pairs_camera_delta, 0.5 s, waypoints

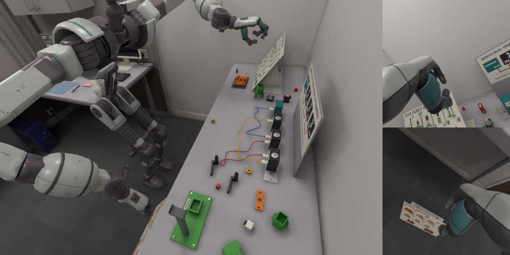R -272 398 921, -28 60 75, 89 46 -3, 55, tips 21 21 153, 30 96 155, 6 97 154. L 377 -476 998, 64 65 41, -73 35 59, 8, tips 24 -38 133, 26 -78 135, 8 -54 93. Base. Camera 1483, -11 -73 -67

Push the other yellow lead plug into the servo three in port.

R: position x=+17 y=+95 z=+87 rotation rx=-0.2 ry=-0.2 rz=-0.6 grip=-7 thumb thumb_x=+0 thumb_y=+3 thumb_z=+0 index index_x=+0 index_y=-3 index_z=+0 middle middle_x=+0 middle_y=-3 middle_z=+0 | L: position x=+0 y=+0 z=+0 rotation rx=-0.1 ry=+0.1 rz=+0.1 grip=-1 thumb thumb_x=+0 thumb_y=+0 thumb_z=+0 index index_x=+0 index_y=+0 index_z=+0 middle middle_x=+0 middle_y=-1 middle_z=-1 | base forward=+0 left=+0 turn_left=+0.0
